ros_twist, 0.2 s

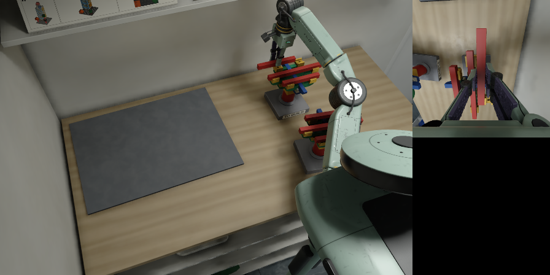R 829 -110 263, -1 1 -100, 100 -1 -1, 15. Base. Camera -98 515 1250, 55 -20 -81, -32 -95 1

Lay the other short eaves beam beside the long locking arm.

twist: {linear: {x: 0.056, y: -0.180, z: -0.021}, angular: {x: 0.01, y: -0.03, z: 0.06}}
gripper: {position: 0.000}
cmd_vel: {linear: {x: 0.000, y: 0.000}, angular: {z: 0.00}}
